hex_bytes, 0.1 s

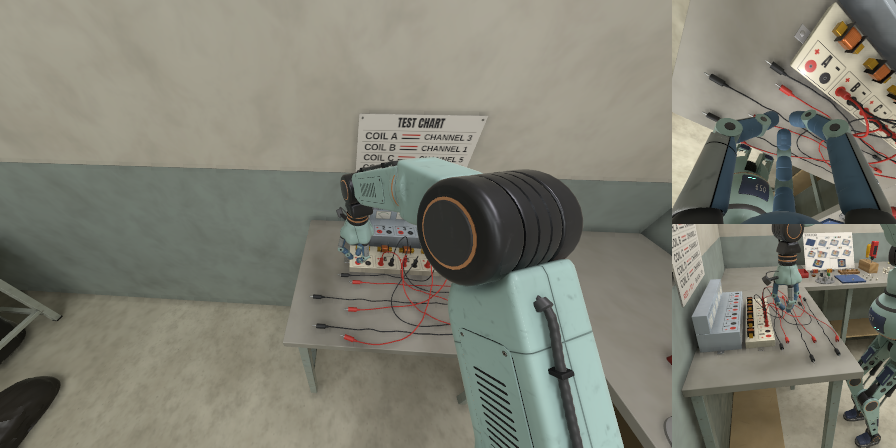R 63 541 468, 3 100 0, 100 -3 4, 15, tips 0 -15 146, 13 8 147, -14 8 147. Base. Camera 691, 0 66 75, 100 0 0

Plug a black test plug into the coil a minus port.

78579186A98F816828E5C800800800800800800800800800800800800
